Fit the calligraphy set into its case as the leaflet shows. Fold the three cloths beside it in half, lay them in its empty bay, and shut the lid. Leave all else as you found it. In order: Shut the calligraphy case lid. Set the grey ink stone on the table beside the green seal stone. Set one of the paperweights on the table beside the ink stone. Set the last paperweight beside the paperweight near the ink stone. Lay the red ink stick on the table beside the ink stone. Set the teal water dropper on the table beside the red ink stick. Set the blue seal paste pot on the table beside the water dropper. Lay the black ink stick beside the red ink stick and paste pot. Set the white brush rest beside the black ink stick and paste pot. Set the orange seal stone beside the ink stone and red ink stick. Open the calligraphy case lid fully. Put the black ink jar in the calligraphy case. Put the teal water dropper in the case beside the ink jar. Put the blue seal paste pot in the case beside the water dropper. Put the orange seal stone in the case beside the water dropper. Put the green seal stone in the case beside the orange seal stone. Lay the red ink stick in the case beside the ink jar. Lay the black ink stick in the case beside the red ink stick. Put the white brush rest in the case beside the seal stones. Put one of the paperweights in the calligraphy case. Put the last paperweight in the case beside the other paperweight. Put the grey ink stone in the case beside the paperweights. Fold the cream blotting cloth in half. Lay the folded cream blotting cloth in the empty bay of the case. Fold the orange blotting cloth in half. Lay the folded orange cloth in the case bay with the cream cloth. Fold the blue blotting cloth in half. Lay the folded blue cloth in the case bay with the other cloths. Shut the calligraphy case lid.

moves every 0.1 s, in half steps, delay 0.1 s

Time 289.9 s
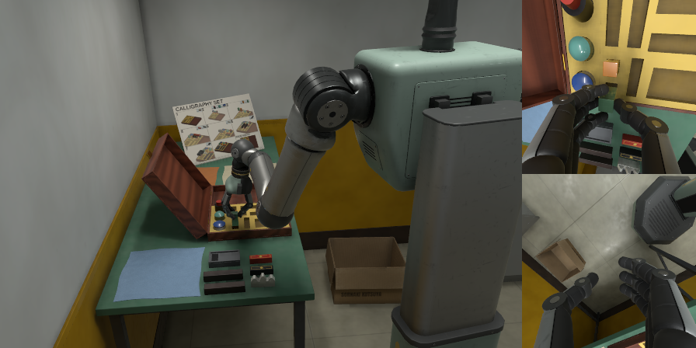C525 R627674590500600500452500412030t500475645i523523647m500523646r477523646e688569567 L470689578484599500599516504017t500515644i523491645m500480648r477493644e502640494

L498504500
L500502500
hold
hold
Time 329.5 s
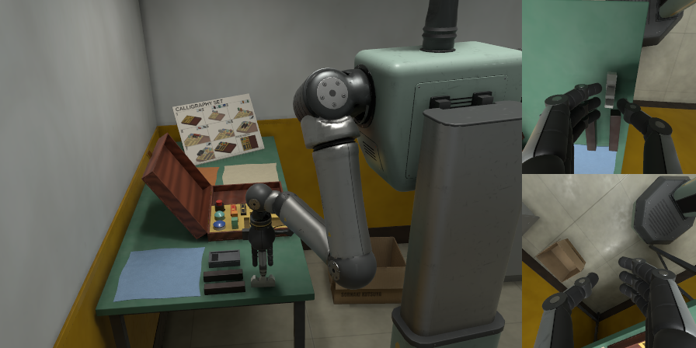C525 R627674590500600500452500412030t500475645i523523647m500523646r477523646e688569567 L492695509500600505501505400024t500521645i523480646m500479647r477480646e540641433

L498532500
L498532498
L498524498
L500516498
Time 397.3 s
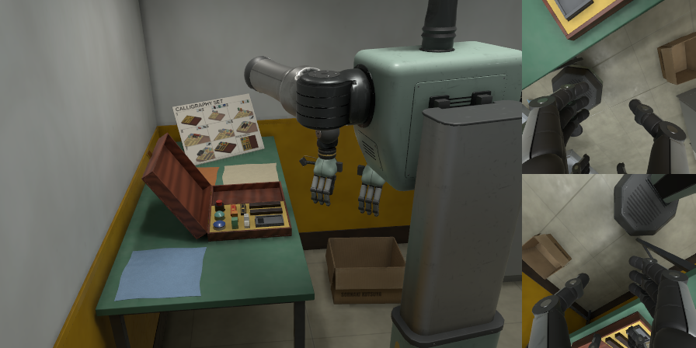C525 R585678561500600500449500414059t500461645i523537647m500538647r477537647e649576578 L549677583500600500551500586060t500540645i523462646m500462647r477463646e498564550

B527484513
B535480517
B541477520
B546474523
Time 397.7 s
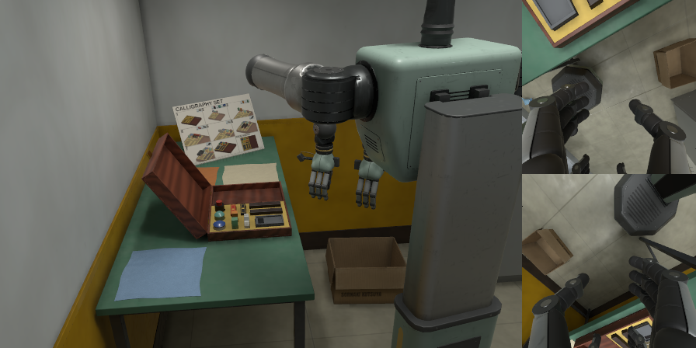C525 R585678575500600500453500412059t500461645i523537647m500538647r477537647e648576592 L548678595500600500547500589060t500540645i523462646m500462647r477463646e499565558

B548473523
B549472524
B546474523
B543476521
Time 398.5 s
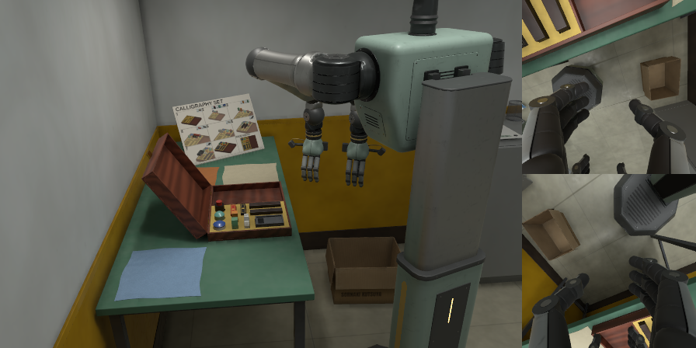C525 R583678615500600500465500406059t500461645i523537647m500538647r477537647e642576640 L543678630500600499535501594060t500540645i523462646m500462647r477463646e498564587

B506497503
B504499502
B507499504
L498500500 B514498507
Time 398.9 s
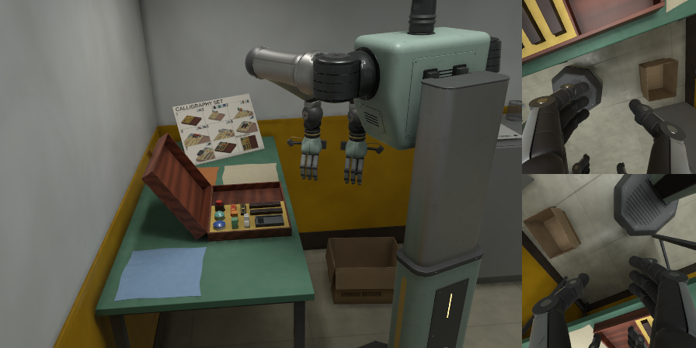C525 R581677618500600501466500406059t500461645i523537647m500538647r477537647e640576647 L542677632500600500534500594060t500540645i523462646m500462647r477463646e497564591

B520497510
B526496513
B531495516
B534495518
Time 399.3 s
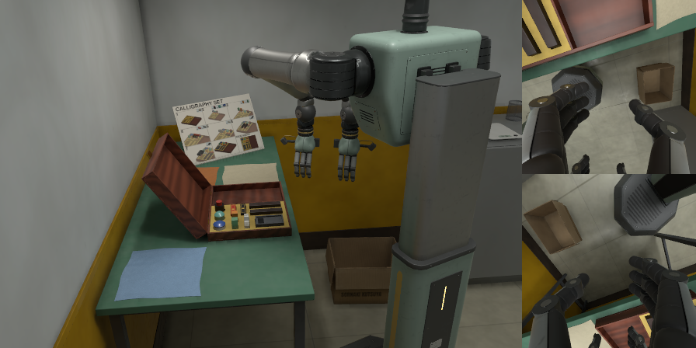C525 R576678627500600500469500405059t500461645i523537647m500538647r477537647e635576655 L536678640500600500531500595060t500540645i523462646m500462647r477463646e494565595

B539495521
B542494522
B545493523
B548493525
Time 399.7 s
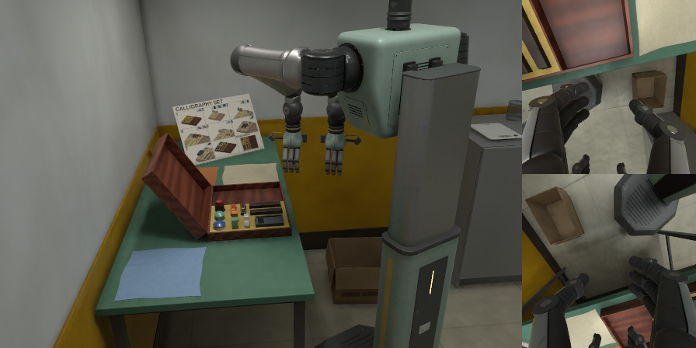C525 R563678643500600500476500403059t500461645i523537647m500538647r477537647e619576678 L522678654500600500524500597060t500540645i523462646m500462647r477463646e483564607

B551494527
B552493527
B552493528
B552493528
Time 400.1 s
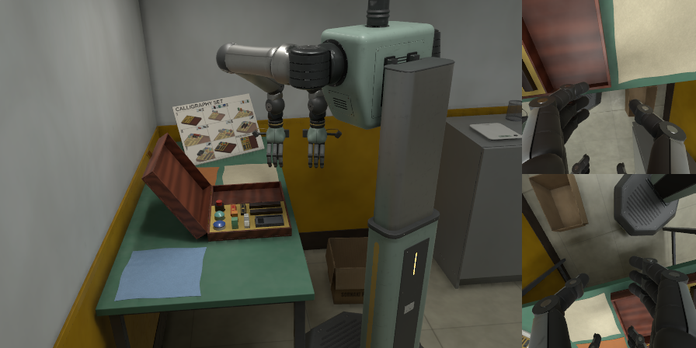C525 R549678660500600500483500401059t500461645i523537647m500538647r477537647e605576695 L508678667500600500517500599060t500540645i523462646m500462647r477463646e473564616

B554493528
B552493527
B552493527
B549493526
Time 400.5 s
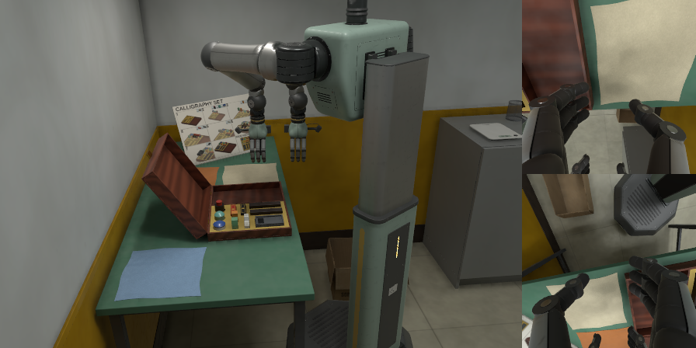C525 R532678677500600500492500400059t500461645i523537647m500538647r477537647e584576717 L489678681500600500508500600060t500540645i523462646m500462647r477463646e459564627

B546493524
B543494522
B541495521
B536495520
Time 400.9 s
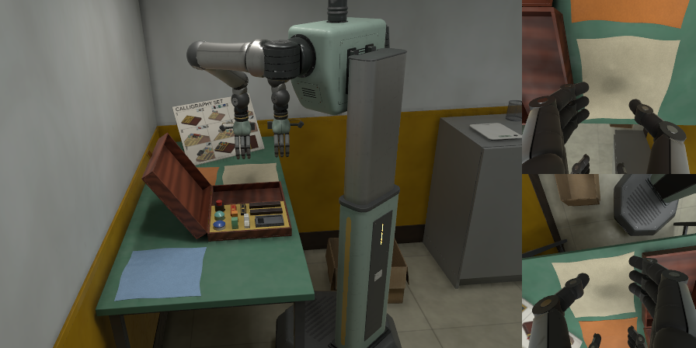C525 R515678691500600500499500400059t500461645i523537647m500538647r477537647e564576735 L473678692500600500501500600060t500540645i523462646m500462647r477463646e446564636

B531495517
B527496514
B521497511
B516498508
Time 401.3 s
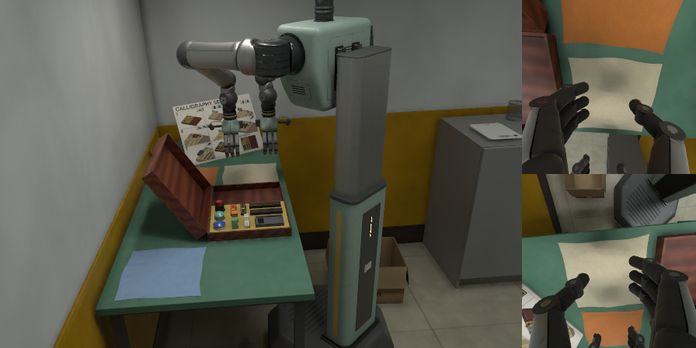C525 R503678700500600500504500400059t500461645i523537647m500538647r477537647e547576748 L461678699500600500496501600060t500540645i523462646m500462647r477463646e436564642

B511498506
hold
hold
hold
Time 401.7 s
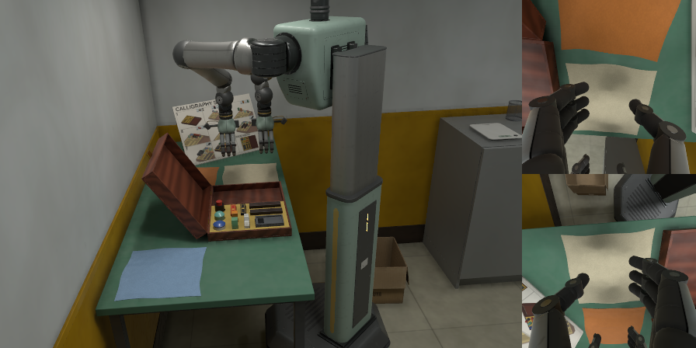C525 R500678702500600500505500400059t500461645i523537647m500538647r477537647e544576751 L458678700500600500495500600060t500540645i523462646m500462647r477463646e434564643

hold
hold
hold
R500508500 L500508500
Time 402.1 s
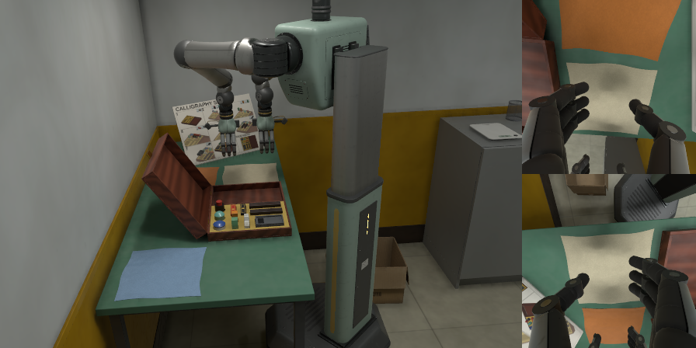C525 R500678702500600500505500400059t500461645i523537647m500538647r477537647e544576750 L458678700500600500495500600060t500540645i523462646m500462647r477463646e434564644

R504518499 L504518499
R506528499 L506528499
R506538501 L504536501
R506556501 L504552503
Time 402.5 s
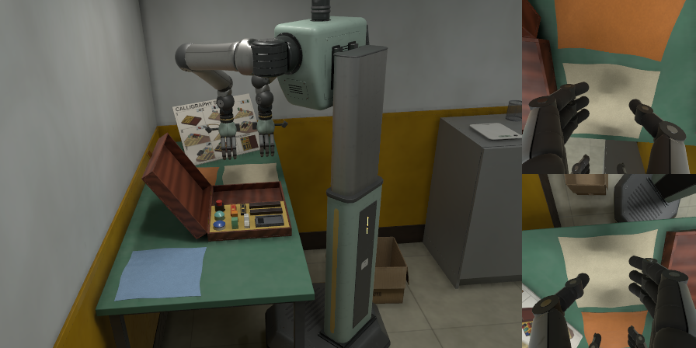C525 R501684702500600500505500400059t500461645i523537647m500538647r477537647e545580750 L459684700500600500495500600060t500540645i523462646m500462647r477463646e435569645

R506570501500502500500 L506566503500502500500
R506572503 L506570501
R508568503 L506566501
R506550501 L504548501
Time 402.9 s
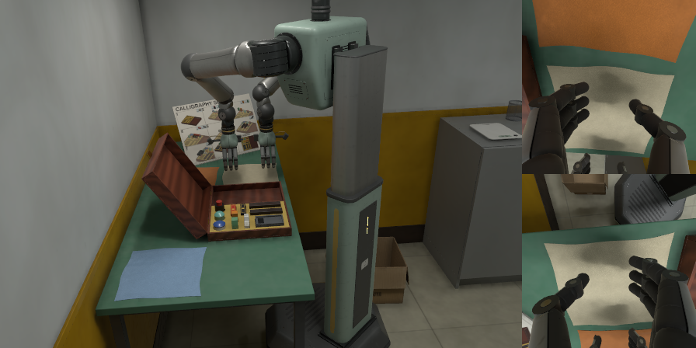C525 R502698703501600500504500400059t500461645i523537647m500538647r477537647e545587748 L459697701500600499495501600060t500540645i523462646m500462647r477463646e438576647

R504532499 L504530501502500500500
R502518498 L502518500e505526495
R502510498 L502512498e505526497
R500504498 Le503516496
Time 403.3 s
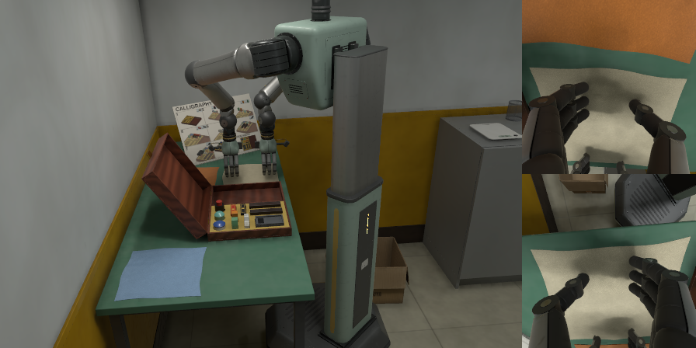C525 R503705703500600500504500400059t500461645i523537647m500538647r477537647e546592746 L460704701500600500495500600060t500540645i523462646m500462647r477463646e441583648

hold
L500498498
R502498498
hold
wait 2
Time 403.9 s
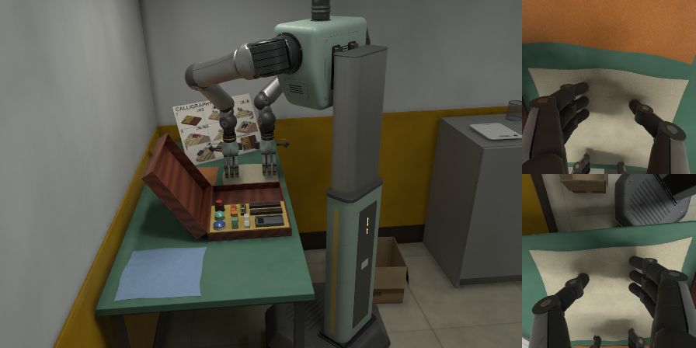C525 R503705703500600500504500400059t500461645i523537647m500538647r477537647e546592746 L460704701500600500495500600060t500540645i523462646m500462647r477463646e441585647

R500498498
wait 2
R500502498498500500500 L500502498
R500508498 L500508498
R502510500 L502510498498502500500
R502508500498502500500 L502508498
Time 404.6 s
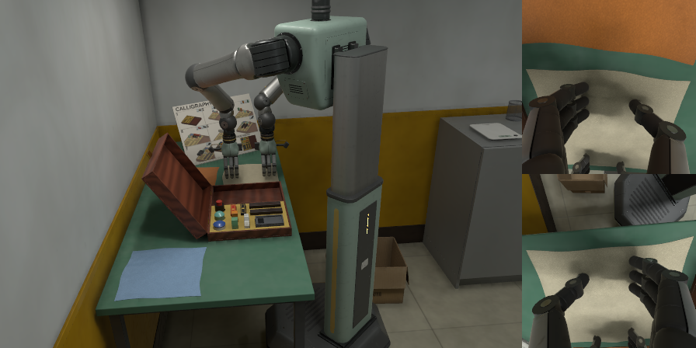C525 R503706703500600499504499400059t500461645i523537647m500538647r477537647e546593746 L460706701500600500496500600060t500540645i523462646m500462647r477463646e441586647

R502506500 L500506498498500502500
R502504498 L500504498
Re496496499
hold
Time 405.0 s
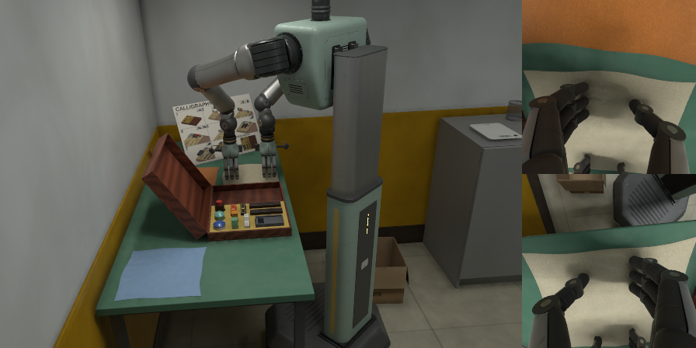C525 R503708703501600498503498400059t500461645i523537647m500538647r477537647e547594746 L460707701500600498496502600060t500540645i523462646m500462647r477463646e443587648

hold
hold
R500500498 L502500498
R500502498 L502502498
R500504498 L500502498
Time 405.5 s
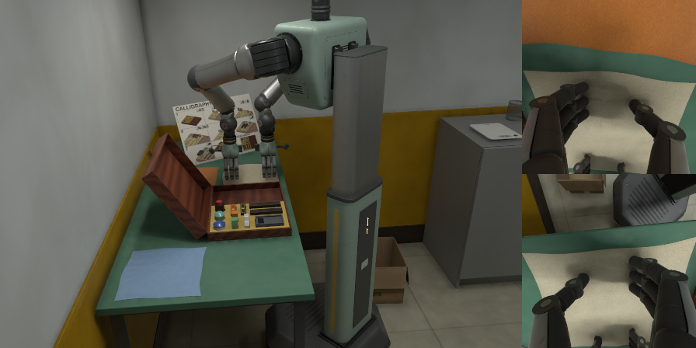C525 R503708703500600498503498400059t500461645i523537647m500538647r477537647e546593746 L460707701500600498496502600060t500540645i523462646m500462647r477463646e443587648

L500504498
hold
R502502500
hold
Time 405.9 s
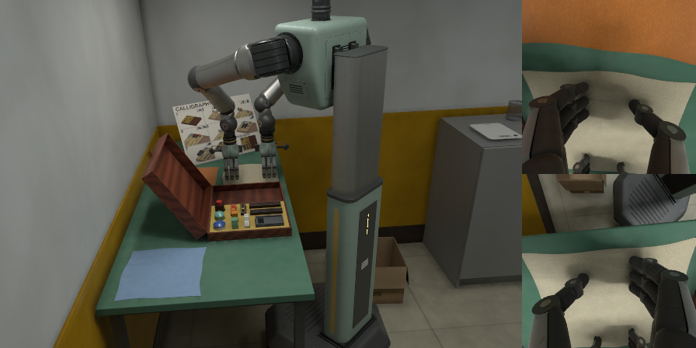C525 R503708703500600499504499400059t500461645i523538647m500538647r477537647e546594745 L460708701500600499496501600059t500539645i523462646m500462647r477463646e443587648

Ri500501500
hold
L501504496500500500500
R502504498502500500500t500499500 L501504496502500500500
hold
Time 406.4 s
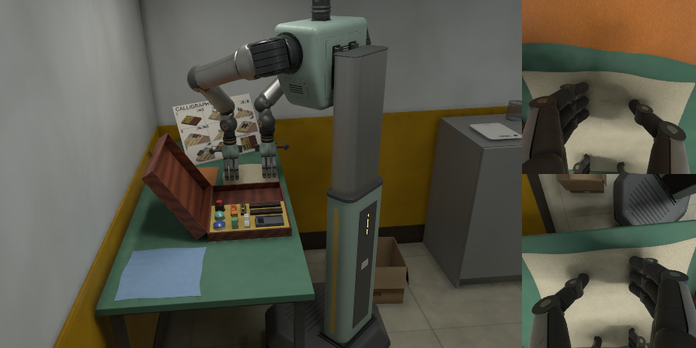C525 R503708703500600499504499400059t500461645i523538647m500538647r477538647e546594745 L460708701500600500496500600059t500539645i523462646m500462647r477463646e442587648

Ri500501500 Lt500502500
Rr500501500
Lr500499500
Rt500501500i500499500m500498500r500499500 Lt500499500i500501500m500502500r500501500
Rt500505500i500495500m500495500r500495500 Lt500495500i500505500m500505500r500505500
Rt500509500i500491500m500491500r500491500 Lt500491500i500508500m500509500r500508500
Rt500512500i500489500m500489500r500489500 Lm500507500r500507500
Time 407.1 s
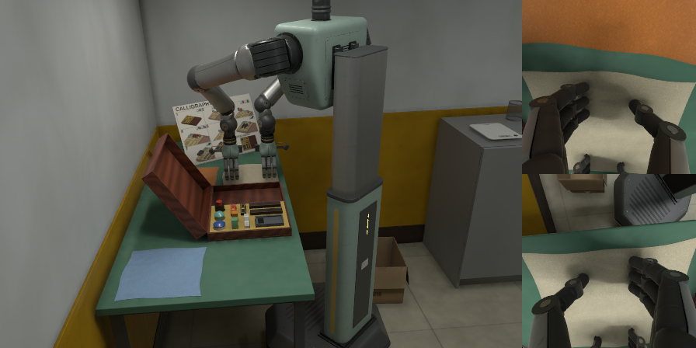C525 R503708703500600499504499400058t500461645i523536646m500536646r477536646e546594745 L460708701500600500496500600058t500539645i523464646m500463646r477464646e442587648

Rt500509499i500497500m500496500r500496500 Lt500491499i500504500m500504500r500503500
Rt500518496i500492499m500492499r500492499 Lt500482496i500508499m500508499r500507499
Rt500524493i500488498m500488498r500489498 Lt500476494i500512498m500512498r500511498
Rt500521494i500488498m500487498r500488498 Lt500480494i500513498m500513498r500512498
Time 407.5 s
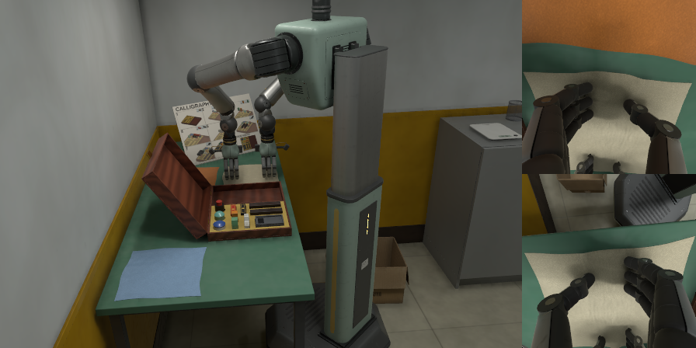C525 R503709702500600499504499400038t500474644i523529646m500529646r477528646e546594745 L460708701500600499496501600040t500527643i523469646m500469646r477471646e442587648

Ri500489498m500489498r500490498 Lt500486496i500513498m500513498r500511498
Rt500488504i500503501m500503501r500504501 Lt500511504i500500501m500500501r500497501
R502500502i500506502m500507502r500507502 Li500496502m500496502r500494502
Rt500486505i500508502m500508502 Li500495502m500494502
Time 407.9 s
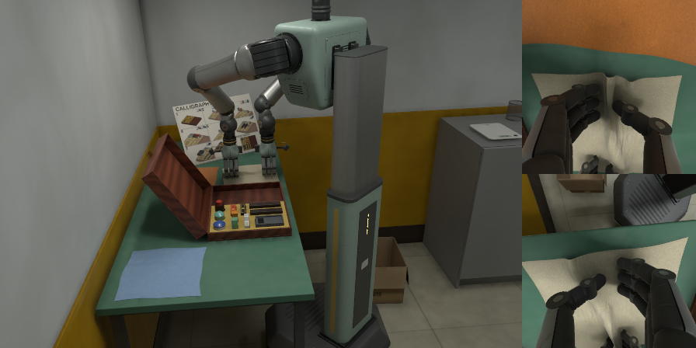C525 R503709703500600499504499400025t500480643i523522645m500522645r477522645e546594745 L459708701499600499496501600026t500520643i523476646m500477646r477477645e442587648

Ri500507502m500507502r500506501 Li500496502m500495502r500496501
Rt500496501i500507502m500507502r500505501 Lt500505502i500496502r500497501
R500498498t500495501r500505501 L500498498t500505501m500496501r500497501
Rt500495501i500506502 Lm500496501
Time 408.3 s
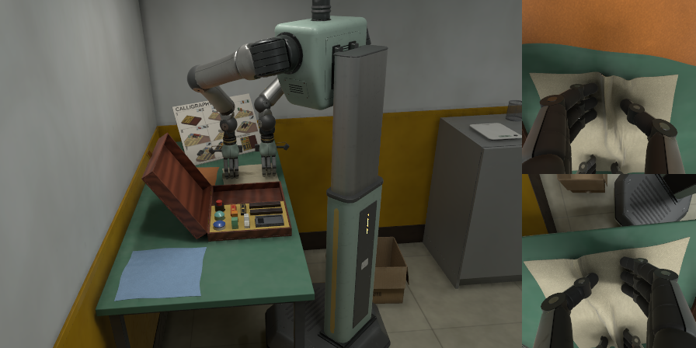C525 R503708704500600500504500400035t500474644i523526647m500526647r477527646e546594745 L459707702499600500496500600036t500527645i523474647m500474647r477474647e442587648

Rt500498501m500505501r500501500 Lt500501500r500499500
Rr500499500 Lm500499500
Rt500501500r500498500 Lt500499500i500497500r500501500
Rm500502500
R501494496i500503500 Lm500501500
R503484496498498502500m500501500 L501496496498498500500
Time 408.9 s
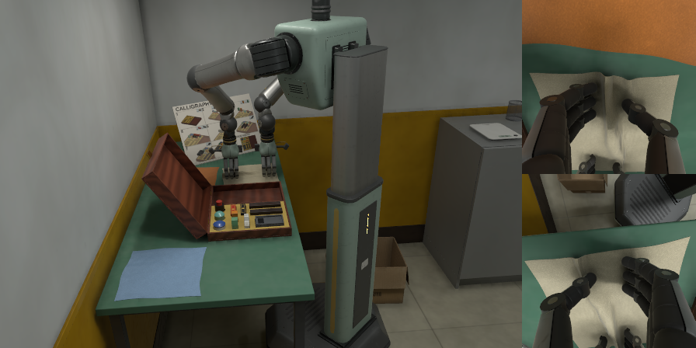C525 R503708704500600499504499400039t500472645i523528647m500529647r477526647e546593746 L459707702499600500496500600038t500528645i523474647m500473647r477474647e442587648

R503484496i500500499m500498500
Ri500497499m500497499 Li500500499
Li500502500
R500498500 Li500502500
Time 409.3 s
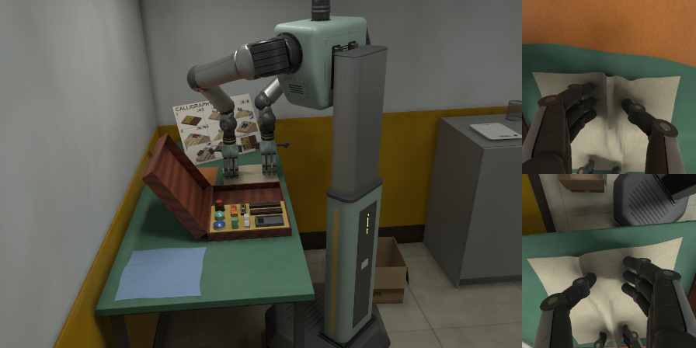C525 R503706703500600498505498400037t500472645i523528647m500527647r477526647e547592747 L459707701500600499495501600037t500528645i523472647m500474647r477474647e442587648

Rm500499500
Ri500499500
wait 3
R502496500t500498500i500502500m500502500r500503500 L501498496
R502490502t500494500i500506500m500506500r500506500 L501496492
R499490504t500491500i500509500m500509500r500509500 L501496492
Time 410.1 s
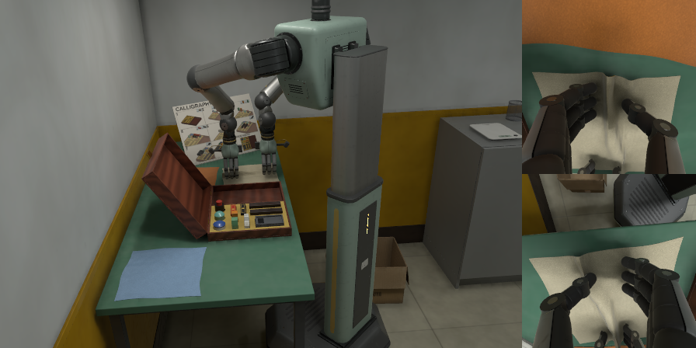C525 R503705704500600498504498400040t500470645i523528647m500528647r477528647e547592747 L459707701500600499495501600037t500528645i523474647m500474647r477474647e442587648

R499494504t500489500i500511500m500511500r500511500 L501498492
R501498504t500490500i500509500m500509500r500509500 L501500492
R501502504
R502506502
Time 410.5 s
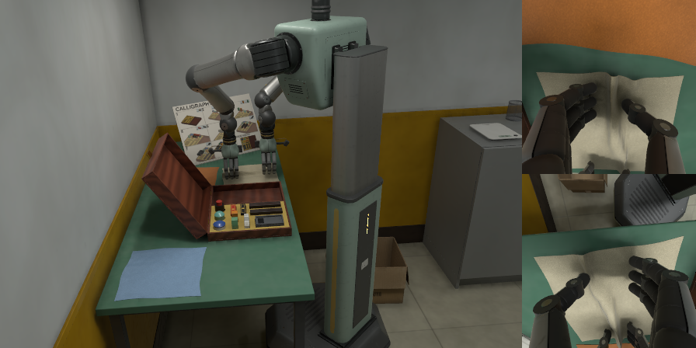C525 R503705705500600498504498400059t500461645i523538647m500538647r477538647e547591747 L459707700500600499495501600037t500528645i523474647m500474647r477474647e441587647

R502508498 L500500498
R500510498 L500502498
R500512498
R500512498 L500502498
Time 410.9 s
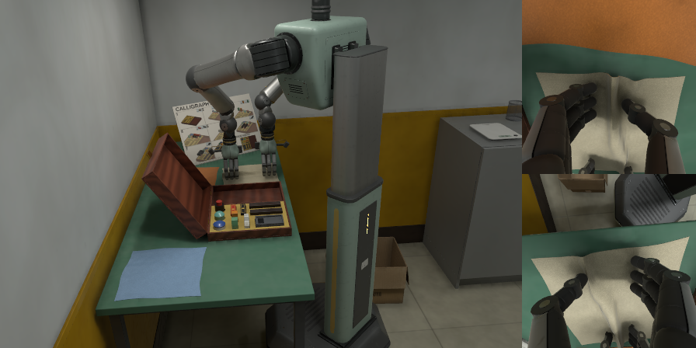C525 R503707705500600498504498400063t500458645i523540647m500540647r477540647e547592747 L459707700500600499495501600037t500528645i523474647m500474647r477474647e441587647

R500510498
R502506498 L502502498
R502504498 L502504498
hold
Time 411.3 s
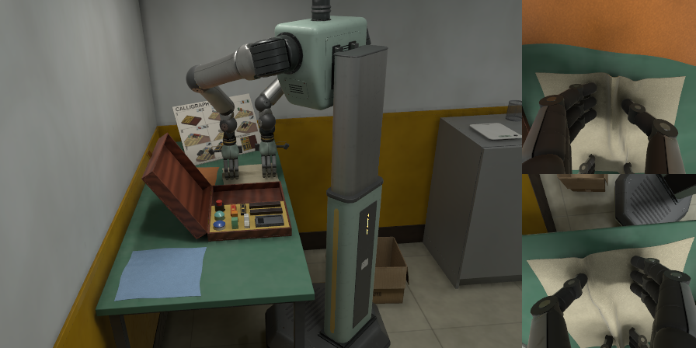C525 R502708705500600499504499400063t500458645i523540647m500540647r477540647e547594746 L459707700499600499495501600037t500528645i523474647m500474647r477474647e442587647

Lm500501500
Li500501500m500501499
hold
Li500501499
R502506498500500500500
R502506498502500500500m500501500 L500504498502500498500
Rt500501500
Rr500501500 L502504498500500500500
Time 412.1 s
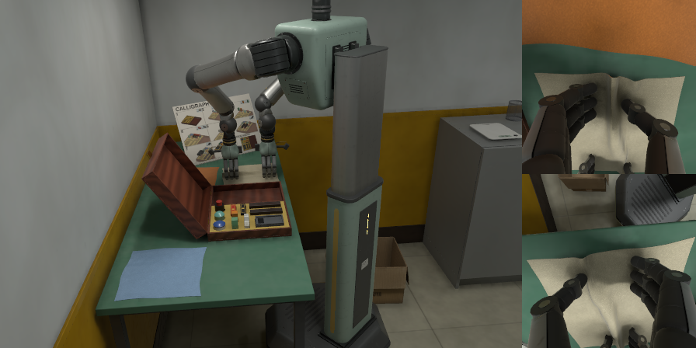C525 R502709705499600500504500400063t500458645i523540646m500539646r477539647e547594746 L459708700500600500495500600035t500528645i523474646m500475646r477474647e441587647

Ri500501501 L502504498i500500501
hold
Rt500502500i500499500m500499500r500499500 Li500500501
Rt500505500i500495500m500495500r500495500
Rt500509500i500491500m500491500r500491500 Li500499501
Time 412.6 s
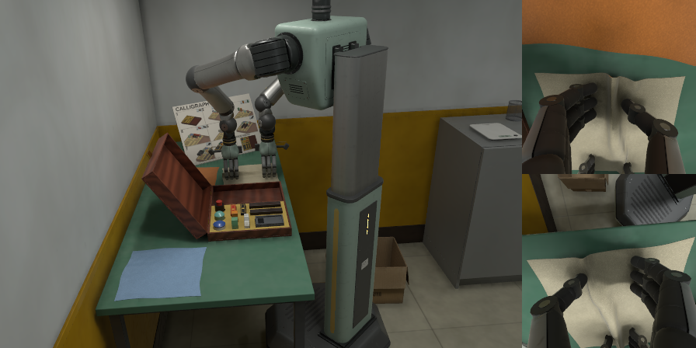C525 R502709705500600499504499400063t500458645i523539646m500539646r477539647e547594746 L459708700500600499495501600035t500528645i523474646m500475646r477474647e441587647

Rt500512500i500488500m500488500r500488500
Rt500512500i500488500m500488500r500488500
Rt500501500i500499500m500499500r500499500 Lr500499500
Rt500510498i500495499m500496499r500495499
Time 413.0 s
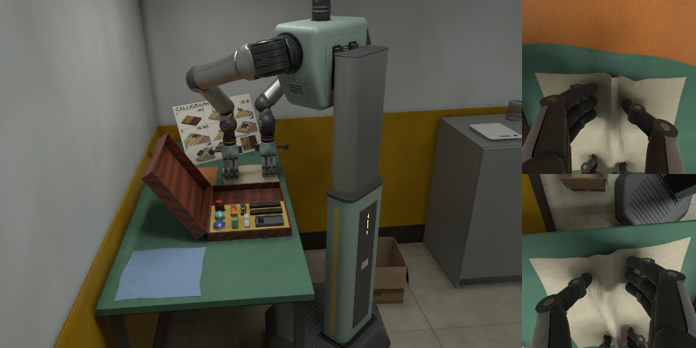C525 R502708704499600499505499400046t500466645i523533647m500530647r477531647e547594746 L459708700500600499495501600035t500528645i523475646m500475646r477474647e441587647

Rt500518495i500489498m500492498r500491498
Rt500523493i500486498m500488497r500487497
Rt500519494i500485498m500489498r500487498 Li500498501
Ri500485498m500492499r500491499
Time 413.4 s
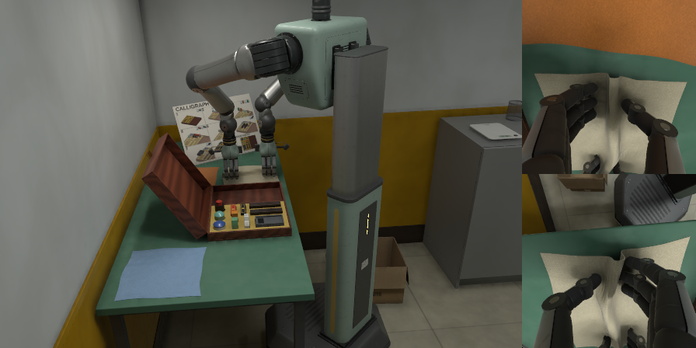C525 R502709704500600499504499400021t500483641i523531646m500522644r477523645e547594746 L459708700500600499495500600035t500528645i523475647m500475646r477474647e441587647

Rt500488505i500495501m500504502r500504502
hold
Ri500498502
Ri500497502m500504501
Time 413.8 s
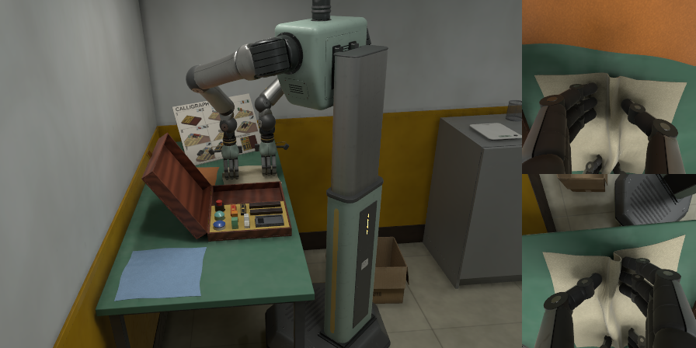C525 R502709704500600499504499400026t500478644i523527646m500522646r477523646e547594746 L459708700500600499495501600035t500527645i523474647m500475646r477474647e441587647

Rt500495501i500496501r500503501
R500500500500500500500t500496501i500496501 L500498500500500500500
Rt500496501r500501500
Li500498500
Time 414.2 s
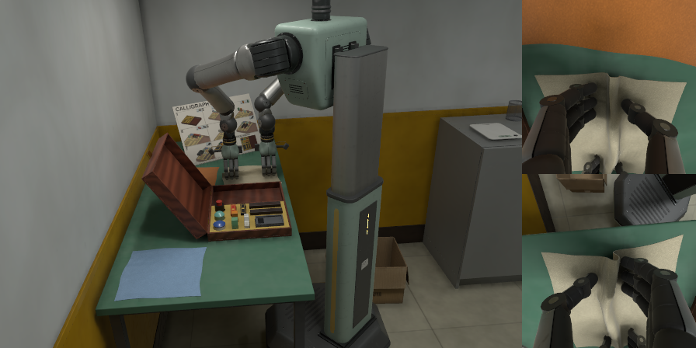C525 R502708704500600498504498400034t500474645i523525647m500525646r477526647e547594746 L459707700499600499495501600035t500528645i523473647m500475646r477474647e442587647

Rr500499500 Lr500501500
hold
Rt500502500i500494499m500498500r500498500 Lt500498500i500503500m500501501r500502500
Rt500505500i500492499m500495500r500495500 L502502498t500495500i500505500m500504501r500505500
Rr500495500 Li500505500
R502504502t500505500i500498499m500495500r500495500 Lt500495500i500506500m500506500r500505500
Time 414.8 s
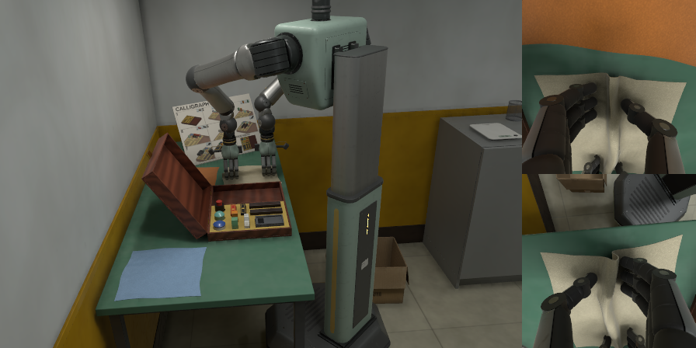C525 R502708704500600498504498400032t500474645i523524647m500524646r477523647e547594746 L459708700499600499495501600033t500526645i523474647m500476647r477476647e441587647

Rt500505500m500495500r500495500 Lt500495500i500506500m500506500r500505500
Rt500505500m500495500r500495500 Lt500495500i500506499m500507499r500505500
Rt500505500m500495500r500495500 Lt500495500i500502499m500507499r500505500
Rt500505500i500499500m500495500r500495500 Lt500495500m500507499r500505500
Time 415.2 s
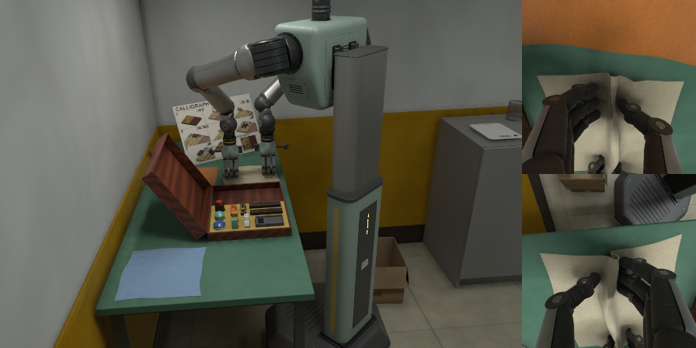C525 R502708704500600499504499400020t500479645i523524647m500517646r477517647e547594746 L459707699499600499495501600021t500520645i523477647m500481647r477482647e442587647

Rt500506500i500499500m500495500r500495500 Lt500495500r500505500
Rt500506500m500495500r500495500 Lt500495500m500505500r500505500
Rt500507499m500495500r500495500 Lt500495500m500505500r500506500
Rt500507499m500495500r500495500 Lt500495500m500505500r500501500
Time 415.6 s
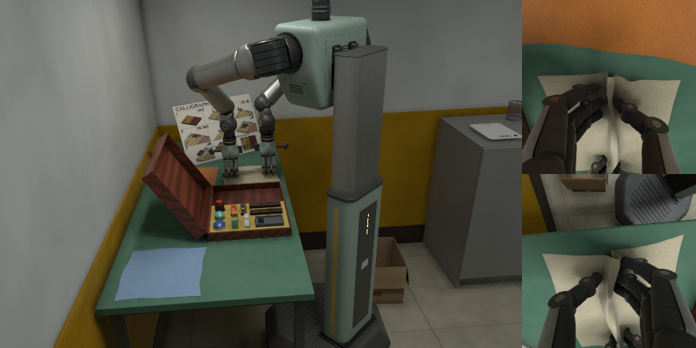C525 R502708705500600499504499400012t500482646i523525647m500511647r477511647e547594746 L459707700500600499495501600011t500515645i523478646m500487647r477485647e441587647

Rt500507499m500495500r500494500 Lt500495500m500505500
Rt500507499m500495500r500494500 Lt500495500m500505500
Rt500506500m500495500r500494500 Lt500495500m500505500
Rt500506500m500494500r500499500 Lt500494500m500505500
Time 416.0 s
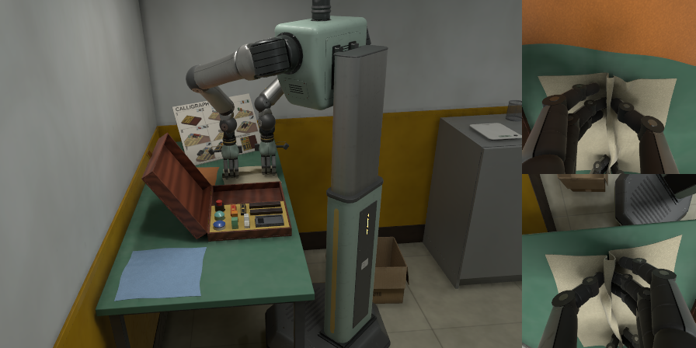C525 R502708704500600499504499400002t500487645i523523647m500507647r477507647e547594746 L459707700500600499495501600002t500511645i523478646m500492647r477485647e441587647

Rt500506499m500494499 L500502498t500494499m500506499
R502504500t500504498i500498499m500497498r500496498 Lt500493499m500502499
Rt500512494i500494498m500492496r500492497 Lt500496498m500504498r500502499
Rt500520490i500490497m500488494r500488495 Lt500488494i500505499m500508497r500506498
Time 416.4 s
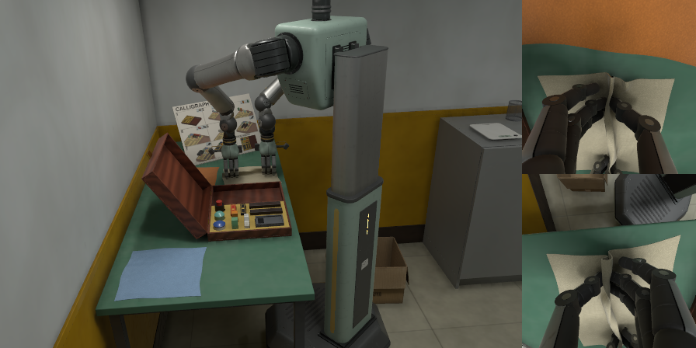C525 R502708704500600499504499400001t500489646i523521646m500507647r477503646e547594746 L459707700500600500495500600000t500509646i523478646m500491648r477486647e441587647

Rt500523488i500489497m500485494r500489495 Lt500481490i500509498m500513495r500510497
Lt500477487i500511497m500515494r500511496
Ri500496499
Lm500516494
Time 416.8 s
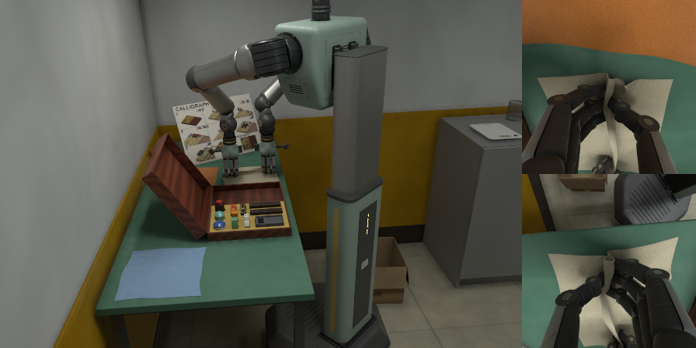C525 R502708704500600499504499400000t500490645i523511643m500508647r477498644e547594746 L459707700500600500495500600000t500506645i523487644m500491648r477495644e441587647

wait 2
Lm500518493
hold
R502502500 L501502496
R502496500 L501496496
R502490500 L501490496
R504482501m500482493r500494497 L498480498
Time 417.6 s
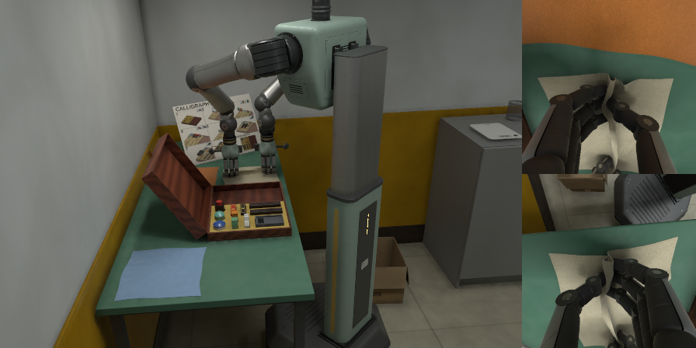C525 R502708704500600499504499400000t500491645i523511643m500509648r477498644e547594746 L460707700500600499495501600000t500505645i523489643m500490648r477496643e441587647

R504472499r500493497 L500472498
R505462497 L500464498
R503456496 L500456498
R502456498i500499500 L498454498
